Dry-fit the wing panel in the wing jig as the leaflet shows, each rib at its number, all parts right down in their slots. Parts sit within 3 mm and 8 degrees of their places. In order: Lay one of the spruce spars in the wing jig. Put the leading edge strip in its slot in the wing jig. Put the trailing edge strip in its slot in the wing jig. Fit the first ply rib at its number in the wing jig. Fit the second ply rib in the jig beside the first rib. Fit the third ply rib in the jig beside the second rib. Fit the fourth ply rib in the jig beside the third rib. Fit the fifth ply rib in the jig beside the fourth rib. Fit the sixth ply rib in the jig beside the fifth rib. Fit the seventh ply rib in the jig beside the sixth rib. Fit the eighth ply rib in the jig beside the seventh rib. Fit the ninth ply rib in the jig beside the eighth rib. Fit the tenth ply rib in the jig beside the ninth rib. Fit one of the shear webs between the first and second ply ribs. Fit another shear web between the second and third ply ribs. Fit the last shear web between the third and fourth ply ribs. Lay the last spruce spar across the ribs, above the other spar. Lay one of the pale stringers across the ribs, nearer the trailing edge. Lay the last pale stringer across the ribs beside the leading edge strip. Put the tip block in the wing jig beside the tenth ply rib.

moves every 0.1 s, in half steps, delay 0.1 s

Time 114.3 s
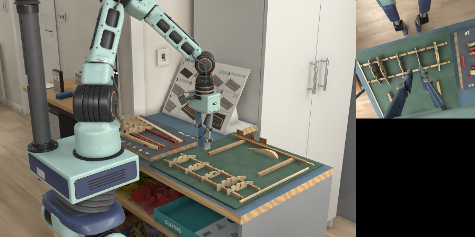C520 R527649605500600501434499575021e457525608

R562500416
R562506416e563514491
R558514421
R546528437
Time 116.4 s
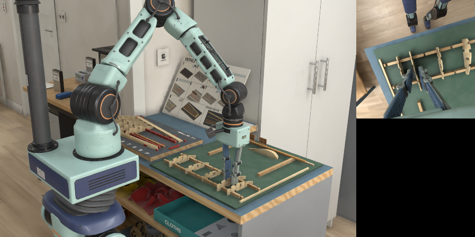C520 R543668584500600501434500575021e485537607

R500498500500500500479
R500500500
hold
hold
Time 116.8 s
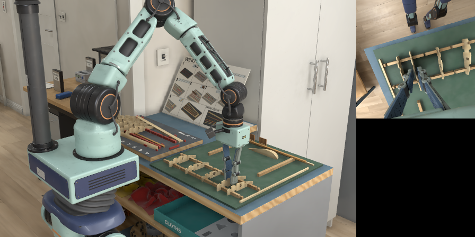C520 R543668584500600501434499575002e485537607

hold
hold
R500496500
R500484500
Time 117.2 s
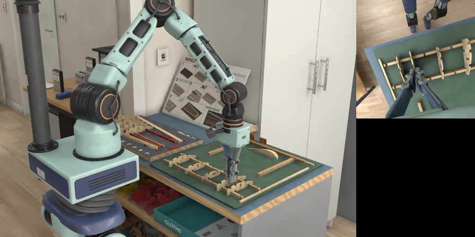C520 R543667584500600501434499575002e485536607

R500466500
R498446499
R498436499
R500448500
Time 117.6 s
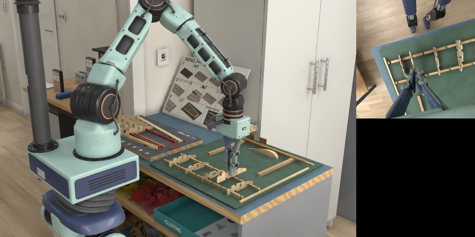C520 R543655583501600501434500575002e479531605

R502468501
R500486500
R500496500
hold
